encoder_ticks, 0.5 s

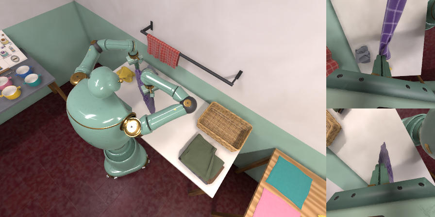R joints 121 36 -90 131 144 -112 66, 329 -122 377, 13 -5 -99, -90 42 -14, 2. L joints 99 37 -74 109 138 -127 2, 452 141 374, 12 -5 -99, -90 42 -13, 2. Torso joints 368. Base. Camera -155 -552 1288, 43 29 -86, 64 -77 6
3420,2454,1024,3539,3687,779,2804,2,3180,2468,1209,3283,3621,603,2073,2,368,0,0,2048

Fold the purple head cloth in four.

3359,2445,1004,3576,3596,793,2840,4,3091,2481,1225,3328,3538,624,2071,0,367,0,0,2048
